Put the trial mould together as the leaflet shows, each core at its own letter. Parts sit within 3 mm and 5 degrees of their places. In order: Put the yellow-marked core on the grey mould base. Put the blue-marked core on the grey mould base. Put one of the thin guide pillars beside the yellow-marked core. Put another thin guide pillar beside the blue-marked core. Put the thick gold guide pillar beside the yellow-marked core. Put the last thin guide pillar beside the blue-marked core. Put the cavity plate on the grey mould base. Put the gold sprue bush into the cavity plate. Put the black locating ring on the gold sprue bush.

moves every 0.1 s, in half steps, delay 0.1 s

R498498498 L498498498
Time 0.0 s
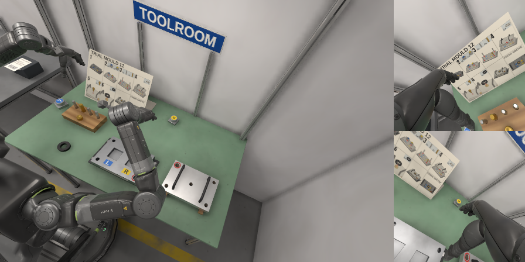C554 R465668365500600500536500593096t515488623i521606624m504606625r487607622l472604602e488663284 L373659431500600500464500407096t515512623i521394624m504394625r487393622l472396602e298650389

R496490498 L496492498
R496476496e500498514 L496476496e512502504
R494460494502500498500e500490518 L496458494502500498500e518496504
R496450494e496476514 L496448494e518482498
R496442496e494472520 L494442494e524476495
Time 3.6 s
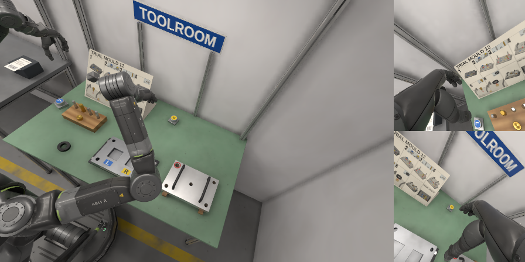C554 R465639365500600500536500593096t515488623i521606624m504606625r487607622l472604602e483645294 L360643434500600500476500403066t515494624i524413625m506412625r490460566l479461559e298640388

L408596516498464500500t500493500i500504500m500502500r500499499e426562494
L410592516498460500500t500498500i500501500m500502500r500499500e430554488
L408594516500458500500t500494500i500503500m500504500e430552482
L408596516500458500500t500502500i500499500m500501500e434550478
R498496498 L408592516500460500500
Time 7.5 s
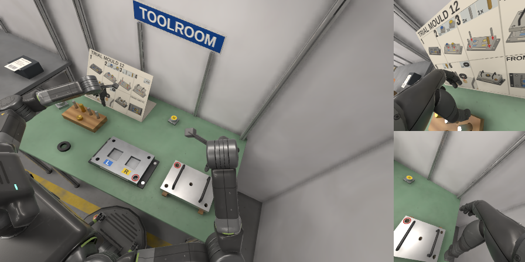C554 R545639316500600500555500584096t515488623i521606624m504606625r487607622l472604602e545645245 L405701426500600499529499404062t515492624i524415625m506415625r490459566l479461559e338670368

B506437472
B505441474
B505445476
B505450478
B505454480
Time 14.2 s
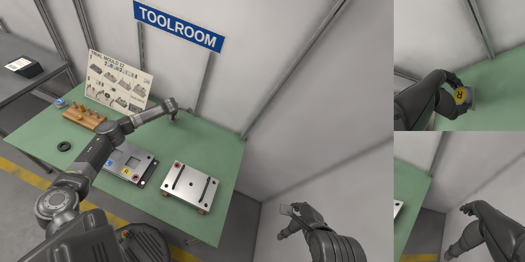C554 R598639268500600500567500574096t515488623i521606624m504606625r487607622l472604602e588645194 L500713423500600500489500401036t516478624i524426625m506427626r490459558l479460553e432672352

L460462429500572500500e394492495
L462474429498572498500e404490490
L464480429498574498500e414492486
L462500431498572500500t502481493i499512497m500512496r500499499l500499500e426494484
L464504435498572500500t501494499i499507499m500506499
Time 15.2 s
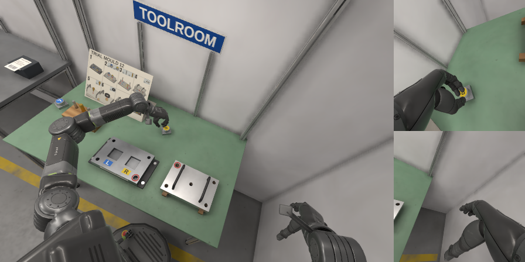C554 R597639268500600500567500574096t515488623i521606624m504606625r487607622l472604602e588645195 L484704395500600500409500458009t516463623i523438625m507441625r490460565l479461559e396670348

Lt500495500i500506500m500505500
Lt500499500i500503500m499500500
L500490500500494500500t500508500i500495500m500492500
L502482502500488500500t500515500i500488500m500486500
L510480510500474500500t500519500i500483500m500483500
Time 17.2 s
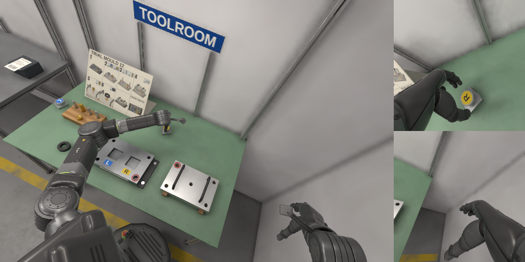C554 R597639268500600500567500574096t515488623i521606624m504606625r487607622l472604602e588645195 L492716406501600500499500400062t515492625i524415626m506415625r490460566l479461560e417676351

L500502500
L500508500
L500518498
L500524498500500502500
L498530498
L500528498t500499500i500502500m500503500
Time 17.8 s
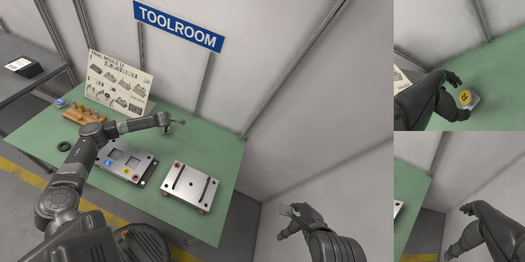C554 R597639268500600500567500574096t515488623i521606624m504606625r487607622l472604602e588645195 L492720406500600500499500400062t515492625i524415626m506415625r490460566l479461560e418678351

L500522498t500496500i500504500m500505500
L500512498m500505500
L498504498t500496500i500504500m500505500
Lt500496500i500505500m500505500
Li500505500m500505500
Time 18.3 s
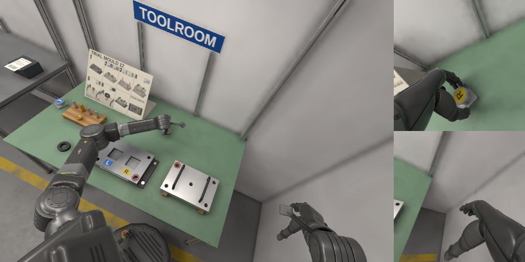C554 R597639268500600500567500574096t515488623i521606624m504606625r487607622l472604602e588645195 L492725406499600500499500400054t515489625i524419626m506420625r490460566l479461560e418680350

Lt500496500i500506500m500505500
Lt500496500i500506500m500505500
Lt500496500i500507500m501500500
Lt500495500i500501500m500499500
Lt500495500
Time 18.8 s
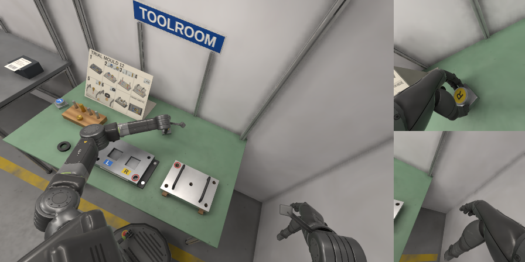C554 R597639268500600500567500574096t515488623i521606624m504606625r487607622l472604602e588645195 L492725406500600500499500400042t515483625i524426626m506426625r490460566l479461560e418680350

Lt500493499i499507499m500504499
Lt501483496i499514497m500510497r500500497l500500498
Lt502472492i498520495m500516495l501500497
Lt502473492m499514496r500500497
Lt502477494i498515496m499510497r500500497l501499497
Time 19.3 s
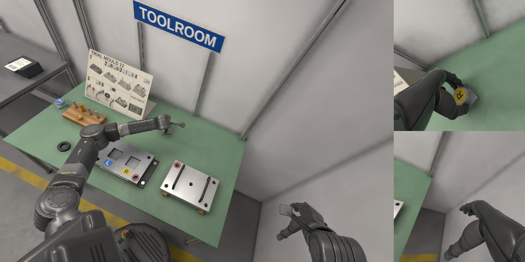C554 R597639268500600500567500574096t515488623i521606624m504606625r487607622l472604602e588645195 L492725406500600500499500400037t515480625i524428626m506428625r490460563l479461557e418680350

Lt502474493i498517496m500511497
L498496498t501479495i498515497m500509498r500500497l500500498
L498482496500504500500r500499497l500500498
L496464494500512500500t502476494i497516496m500511497l500500498
L490434484500530498500t503473492i497518495m500512496r500499497l500499498
L481414470500548498500t503470490i497519494m500514495l500499498
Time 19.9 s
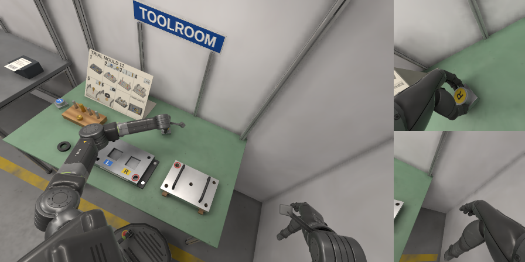C554 R597639268500600500567500574096t515488623i521606624m504606625r487607622l472604602e588645195 L492724406499600500497500400037t515480625i525428626m506427625r490459559l479460554e417679350

L469414451500562500500r500499498
L463430437500568500500l500499499e410460488
L462452431500570500500r500499499l500499499e408462482
L462468431500570500500
L462478433498570500500
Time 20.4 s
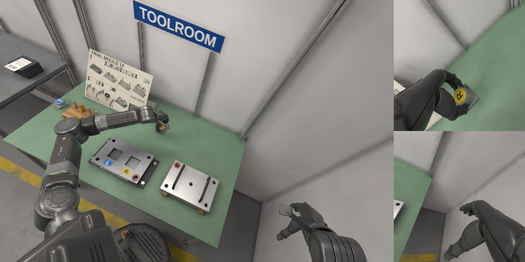C554 R597638268500600500567500574096t515488623i521606624m504606625r487607622l472604602e588645195 L484707393499600501446500416037t515480624i524429626m506428625r490458556l478458551e397670348

L462482433498572498500
L462488435498572498500
L462492433500572498500
L464492433500572498500
L462492433498572500500
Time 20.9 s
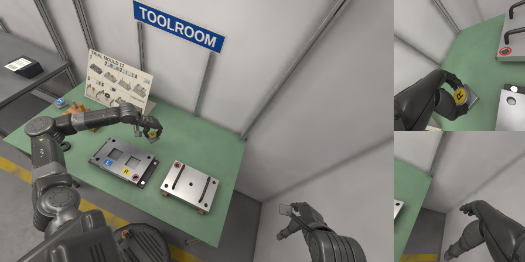C554 R597639268500600500567500574096t515488623i521606624m504606625r487607622l472604602e588645195 L475704377500600501407500463037t515480624i524429626m506428625r490458556l478458551e380664341

L462492433498570500500
L462494429498570500500
L458496423498570500500
L454498419498570500500
L450504415498566500500
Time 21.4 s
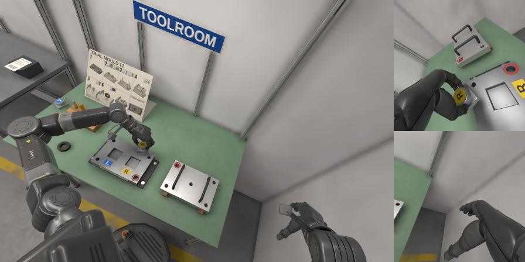C554 R597639268500600500567500574096t515488623i521606624m504606625r487607622l472604602e588645195 L465704359500600501403500525037t515480624i524429626m506428625r490458556l478458551e372659336

L454510417498558500500
L467518441498538500500
L485522470498520500500
L494514490
hold
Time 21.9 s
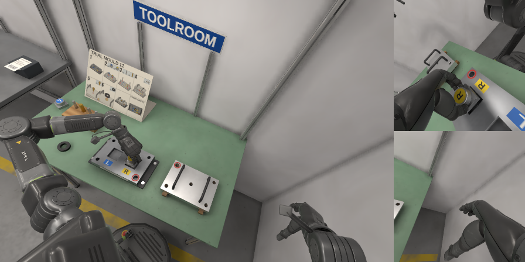C554 R597638268500600500567500574096t515488623i521606624m504606625r487607622l472604602e588645195 L456709343501600501422500562037t515480624i524429626m506428625r490458556l478458551e368656332

hold
hold
hold
hold
L502496498
L504496496
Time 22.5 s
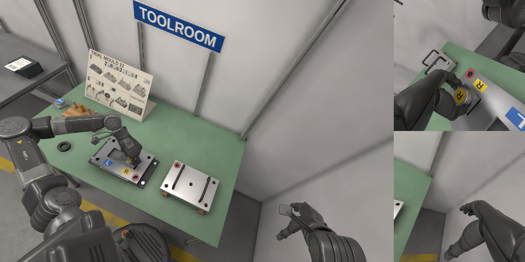C554 R597639268500600500567500574096t515488623i521606624m504606625r487607622l472604602e588645195 L455710343500600500422500563037t515480624i524429626m506428625r490458556l478458551e368656332

Lt504469491i498518495r500499500
hold
hold
L500496500
L498500502500500498500
L498506500
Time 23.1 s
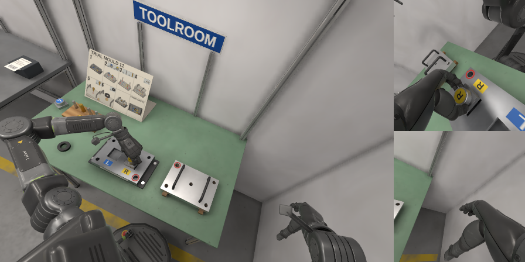C554 R597639268500600500567500574096t515488623i521606624m504606625r487607622l472604602e588645195 L456710342500600500422500563037t515480624i524429626m506428625r490457556l478458551e368656332

L500508498
L500510498
L500510498
L500514498
L498520496
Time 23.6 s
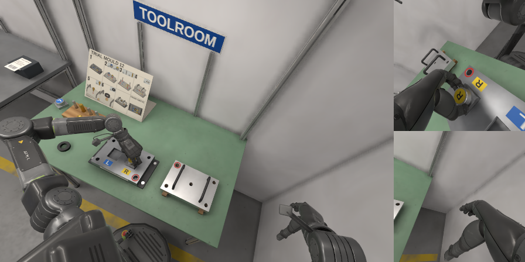C554 R597639268500600500567500574096t515488623i521606624m504606625r487607622l472604602e588645195 L456713343502600500422501562037t515480624i524429626m506428625r490457556l478458551e368656332

L498516496
hold
hold
hold
L498500498t502484497i499509498m500506498
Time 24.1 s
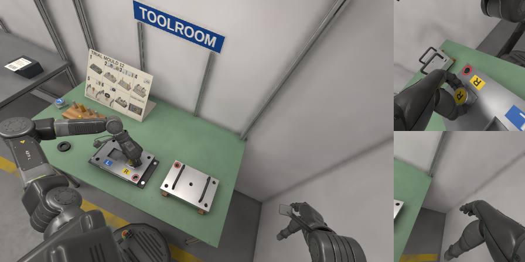C554 R597639268500600500567500574096t515488623i521606624m504606625r487607622l472604602e588645195 L456717343501600500422501562037t515480624i524429626m506429625r490457556l478458551e368657332

Lt500499500i500500501m500501500
L498498498t500501500i500499500m500499500
L498494498
L498482498t500501500i500500499m500499500
L498462502i500499500
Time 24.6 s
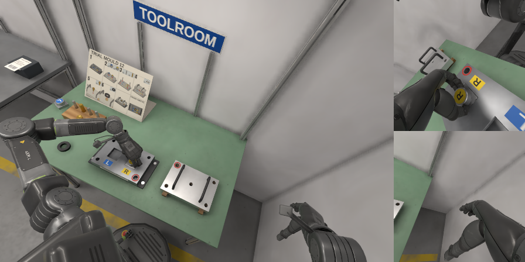C554 R597639268500600500567500574096t515488623i521606624m504606625r487607622l472604602e588645195 L456716343501600500422501563041t515482625i524427626m506426625r490457556l478458551e368657332

L494436520502498500500t500506500i500493500m500494500r500501502l500501501
L485420544t500510500i499487500m500488500r500500504l501503503
L472426579500496500500m500490500r500501503l500501504
L461446607500494500500t500505500i499494500r500502506l501501503
L457468623500494502500t500501500i500499500r500502505l500499504
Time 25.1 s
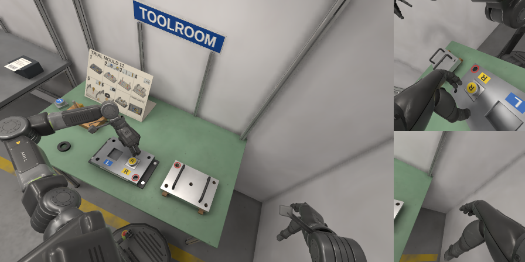C554 R597638268500600500567500574096t515488623i521606624m504606625r487607622l472604602e588645195 L451700355501600501421501561062t515492625i524415626m506415625r490458560l478460554e368655332

L455484627500494502500r500501505l501501504e537522531
L455494631500494502500l501501504
L455498629502496502500r500500502
L459502621502496502500l500500501
L463502609502496502500
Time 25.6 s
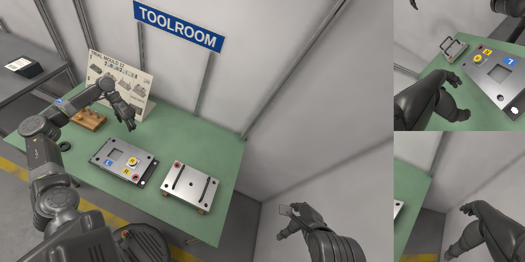C554 R597639268500600500567500574096t515488623i521606624m504606625r487607622l472604602e588645195 L439697388501600500418501557062t515492625i524414626m506415625r490460566l479461559e379661340

L472502577
L483502548
L491502522
hold
L500498500
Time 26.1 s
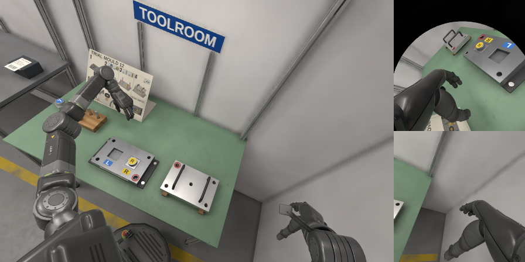C554 R597639268500600500567500574096t515488623i521606624m504606625r487607622l472604602e588645195 L434698403501600500417501556062t515492625i524414626m506415625r490460566l479461560e394663348

hold
hold
B499502500
B496508500
B492516500
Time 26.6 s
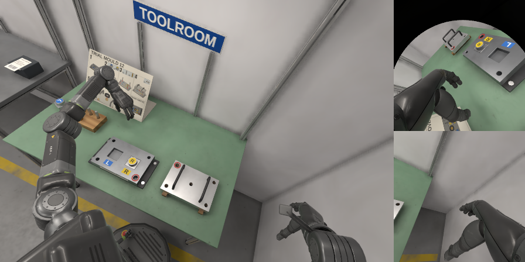C554 R597639268500600500567500574096t515488623i521606624m504606625r487607622l472604602e588645195 L434698403500600501417500556062t515492625i524414626m506415625r490460566l479461560e394663348

B488524500
B485532500
B481540500
B478546500
L498500500500500500500 B475551500
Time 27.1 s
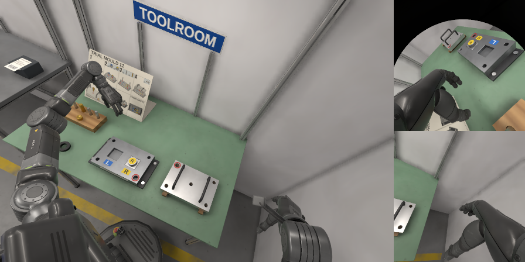C554 R579639273500600500567500574096t515488623i521606624m504606625r487607622l472604602e573645199 L416698408500600501417500556062t515492625i524414626m506415625r490460566l479461560e378663353

B473555500
B471559500
B471560500
B471561500
B471561500
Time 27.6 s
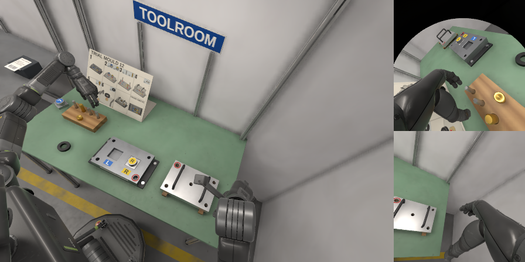C554 R548638282500600500567500574096t515488623i521606624m504606625r487607622l472604602e540645209 L385698417500600501417500556062t515492625i524414626m506415625r490460566l479461560e345663362

B471559500
B473556500
B475553500
B477548500
B479542500
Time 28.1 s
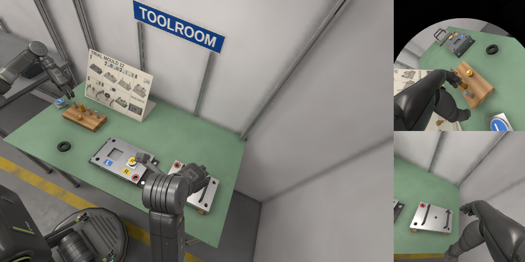C554 R512638293500600500567500574096t515488623i521606624m504606625r487607622l472604602e506645219 L349698428500600501417500556062t515492625i524414626m506415625r490460566l479461560e312663372

B483534500
B487527500
L504496496 B491519500
B495511500
hold
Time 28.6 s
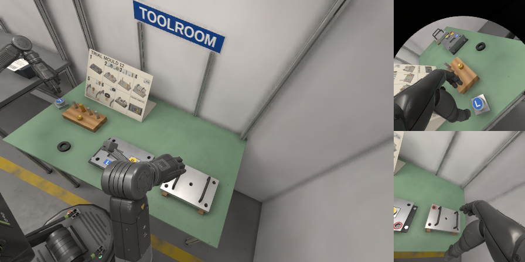C554 R495638298500600500567500574096t515488623i521606624m504606625r487607622l472604602e487646224 L332698433500600501417500556062t515492625i524414626m506415625r490460566l479461560e292663378

hold
hold
hold
hold
hold
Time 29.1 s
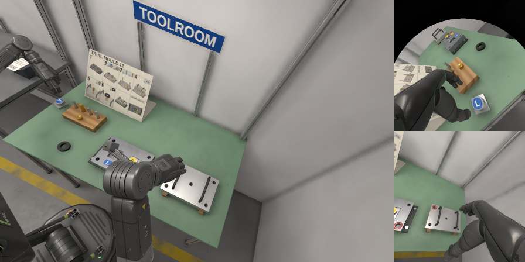C554 R495639298500600500567500574096t515488623i521606624m504606625r487607622l472604602e486645225 L332698433500600501417500556062t515492625i524414626m506415625r490460566l479461560e292663378

hold
hold
hold
L500506498
L498518498
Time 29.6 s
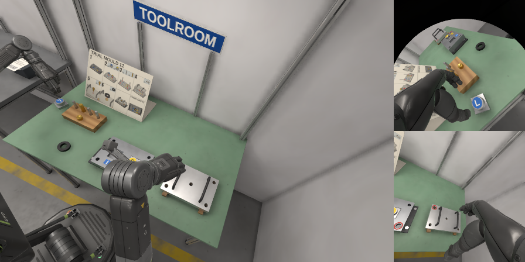C554 R495639298500600500567500574096t515488623i521606624m504606625r487607622l472604602e486645225 L332698433500600501417500556062t515492625i524414626m506415625r490460566l479461560e292663378

L498538498
L496554500
L496568500
L496572500
L498572498500498500500
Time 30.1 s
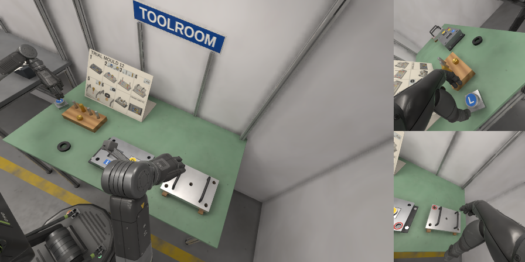C554 R495639298500600500567500574096t515488623i521606624m504606625r487607622l472604602e486645225 L331710433500600500417500556062t515492625i524414626m506415625r490460566l479461560e291667377

L498562498t500498500i500501500m500503500
L500546498t500496500i500504500m500505500
L500528498t500496500m500505500
L500512498t500496500i500504500m500505500
Lt500496500i500504500m500505500
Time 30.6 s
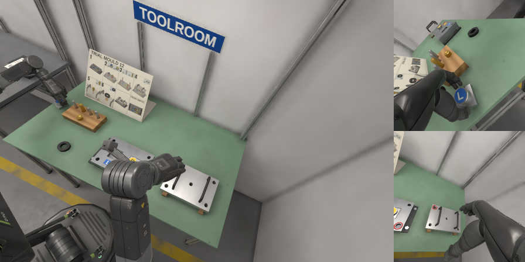C554 R495639298500600500567500574096t515488623i521606624m504606625r487607622l472604602e486645225 L331724433500600500416500555056t515489625i524418626m506419625r490460566l479461560e293672377

Lt500496500i500505500m500505500
Lt500496500i500505500m500505500
Lt500496500i500506500m500505500
Lt500496500i500506500m500505500
Lt500496500i500506500m501500500
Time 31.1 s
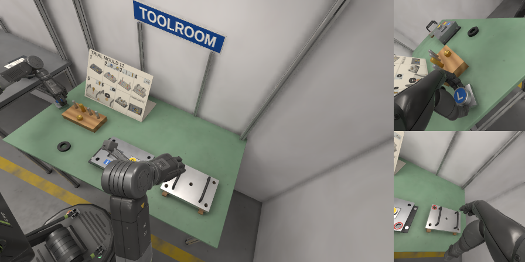C554 R495639298500600500567500574096t515488623i521606624m504606625r487607622l472604602e486645225 L331725433500600500416500555042t515483625i524426626m506427626r490460566l479461560e293672377

Lt500499499i500502499m500501499
Lt501488498i499507499m500507498r500500499l500500499
Lt501477494i499512497m500513496r500500497l501500497
Lt501478495
Lt501478495i498513497m500512496r500500497l501499497
Lt502477494i498513497m499513496r500500497l501500497
L500488498t502472492i498516496m499515495l500500498
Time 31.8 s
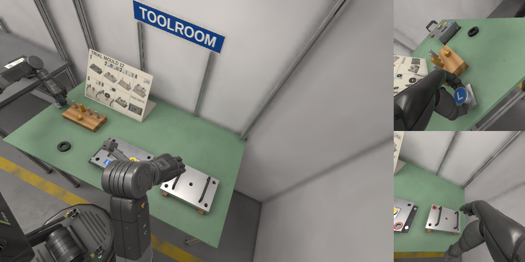C554 R495639298500600500567500574096t515488623i521606624m504606625r487607622l472604602e486645225 L331725433500600500416500555037t515480624i524428626m507428625r490460563l479461556e293672377

L500474498500498500500r500500497l500500498
L506448490500490500500t502470492m500515495r500500497l500500498
L515416478500482500500t503468491i498516496m500515495l500499498
L529398459502474500500r499499498l500499498e435462476
L548404437502464500500t503468490r499499498e423456466
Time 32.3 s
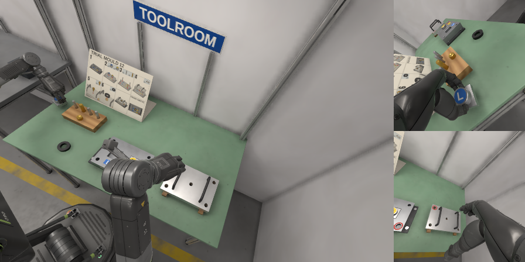C554 R495639299500600500567500574096t515488623i521606624m504606625r487607622l472604602e486645225 L332717432500600500413500549037t515480624i524429626m506429625r491460559l479460553e288670375

L566428418500458498500e425460460
L578454408498454498500t503469490r500499499l500499499e435460460
L586470404498450498500
L588484404500446498500
L590490408500444498500r500499499
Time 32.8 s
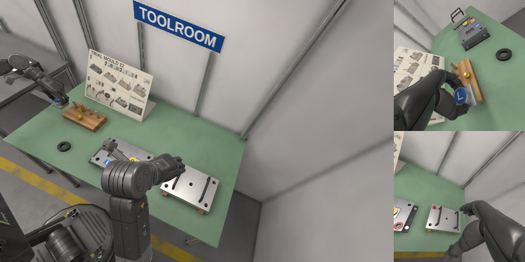C554 R495639298500600500567500574096t515488623i521606624m504606625r487607622l472604602e486645225 L349702413499600500401499514036t515480624i524428626m506429625r490459557l478459551e271659366

L592492410500444496500
L592492414500444498500
L594494416500444498500
L596494418500442498500
L598494422500440498500
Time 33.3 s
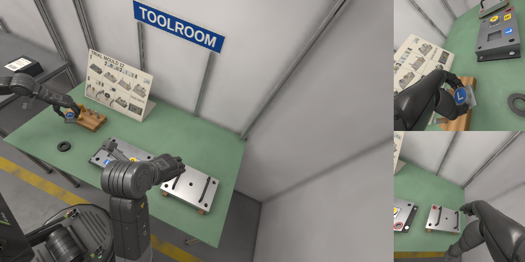C554 R495638298500600500567500574096t515488623i521606624m504606625r487607622l472604602e486645225 L369701393498600500404499471036t515480624i525428626m506428626r490458556l478459551e273662368

L602492424500440498500
L606490425500442498500
L606492427500444500500
L608494427500446500500e700526513
L608496429500450500500e690484499
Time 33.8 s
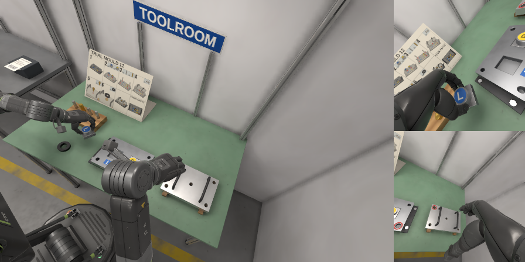C554 R495639298500600500567500574096t515488623i521606624m504606625r487607622l472604602e486645225 L398701371500600500435500424036t515480624i525428626m506428626r490458556l478459551e312678380

L608500431502456500500e674448488
L604508438502460500500e655432478
L595520446500466500500e631436467
L575526460500474500500e599448466
L541528477500486500500e553466479
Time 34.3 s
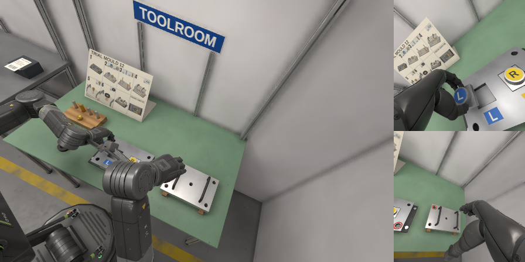C554 R496639298500600500567500574096t515488623i521606624m504606625r487607622l472604602e486645225 L426704355499600500468500405036t515480624i525428626m506428626r490458556l478459551e354667377

L512524492498494498500e518480492
L498510500498498498500e502490500
Le498498502
Lt504469490i497517495m500516494r500499500
L498494500
